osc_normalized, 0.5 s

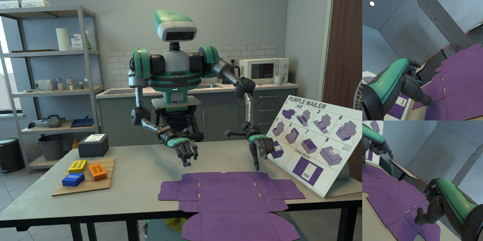R 661 -103 74, 66 18 -73, 70 19 69, 30, tips 16 16 107, 16 77 108, 6 44 74, -10 40 66, -21 39 60. L 736 133 74, 69 -18 -70, -68 17 -72, 72, tips 15 12 123, 15 -105 124, 7 -44 74, -10 -40 66, -21 -39 60. Base. Camera 1441 -333 456, -94 23 -25, 25 97 -5

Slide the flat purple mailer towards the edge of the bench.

[0.000, 0.000, 0.000, 0.000, 0.000, 0.000, 0.38, 0.000, 0.000, 0.000, 0.000, 0.000, 0.000, 0.000, 0.000, 0.000, 0.000, 0.000, 0.000, 0.000, 0.000, 0.000, 0.000, 0.000, 0.000, 0.000, 0.000, 0.000, -0.49, 0.000, 0.000, 0.000, 0.000, 0.000, 0.000, 0.000, 0.000, 0.000, 0.000, 0.000, 0.000, 0.000, 0.000, 0.000, -0.002, -0.008, 0.009]
